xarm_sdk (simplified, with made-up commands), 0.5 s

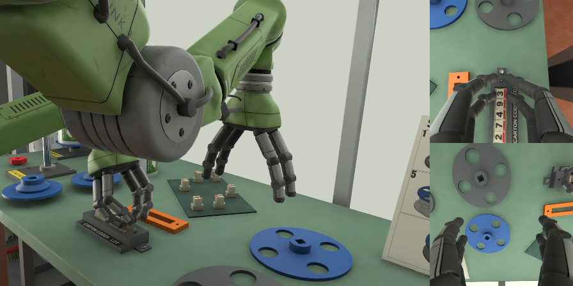R 366 -127 153, 0 0 -100, 0 100 0, 126, tips 18 -74 147, 18 74 147, -18 74 147, -18 -74 147. L 271 64 53, 2 -47 -88, -100 0 -2, 12, tips 18 14 147, 18 -14 147, -18 -15 147, -18 15 147. Base. Camera -105 -446 335, 75 63 -21, 65 -76 5
right.set_servo_cartesian([366.3, -127.0, 153.4, 180.0, -0.1, 180.0])
right.set_gripper_position(850)
right.move_thumb(18.4, -73.9, 146.7)
right.move_index(18.4, 73.7, 146.7)
right.move_middle(-18.4, 73.7, 146.7)
right.move_ring(-18.4, -73.7, 146.7)
left.set_servo_cartesian([270.8, 64.0, 52.8, -178.8, -27.9, -90.3])
left.set_gripper_position(82)
left.move_thumb(18.4, 14.2, 146.6)
left.move_index(18.4, -14.0, 146.5)
left.move_middle(-18.4, -14.6, 146.8)
left.move_ring(-18.4, 14.7, 146.9)
base.move(0.0, 0.0, 0.0)

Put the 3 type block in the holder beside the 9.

right.set_servo_cartesian([366.4, -127.0, 153.3, 180.0, -0.1, 180.0])
right.move_ring(-18.4, -73.6, 146.7)
left.set_servo_cartesian([270.4, 63.8, 51.1, -178.7, -27.9, -90.3])
left.set_gripper_position(83)
left.move_thumb(18.4, 13.6, 146.1)
left.move_index(18.4, -14.3, 146.6)
left.move_middle(-18.4, -3.4, 142.7)
left.move_ring(-18.4, 3.7, 142.4)
base.move(0.0, 0.1, 0.0)
